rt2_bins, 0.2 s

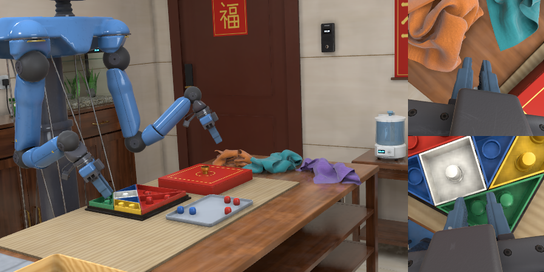R 356 -176 879, 42 31 -85, 60 -80 0, 30. L 413 454 952, 35 26 -90, 55 -83 -2, 13. Base. Camera 1698 -1468 1386, -57 80 -18, 82 57 -6

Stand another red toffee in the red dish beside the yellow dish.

0 138 130 144 128 128 126 161 128 128 128 128 128 128 218 128 128 128
